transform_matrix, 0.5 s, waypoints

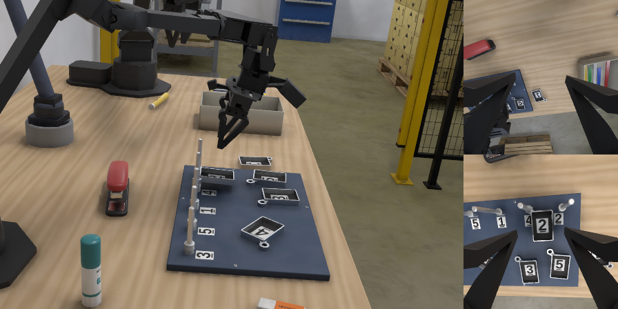R 398 -148 109, -25 -9 -97, -12 99 -6, 62. L 271 39 243, -5 -5 -100, 16 99 -5, 66. Camera 488 -1099 472, -7 92 -38, 99 11 8
right matrix: -0.962 -0.116 -0.246 0.398 -0.098 0.992 -0.085 -0.148 0.254 -0.058 -0.966 0.109; gripper: 0.062
left matrix: -0.986 0.160 -0.046 0.271 0.162 0.986 -0.047 0.039 0.038 -0.054 -0.998 0.243; gripper: 0.066

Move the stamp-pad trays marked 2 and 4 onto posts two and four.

right matrix: -0.960 -0.126 -0.251 0.402 -0.112 0.991 -0.069 -0.149 0.257 -0.038 -0.966 0.027
left matrix: -0.986 0.160 -0.045 0.272 0.162 0.986 -0.048 0.039 0.037 -0.055 -0.998 0.243
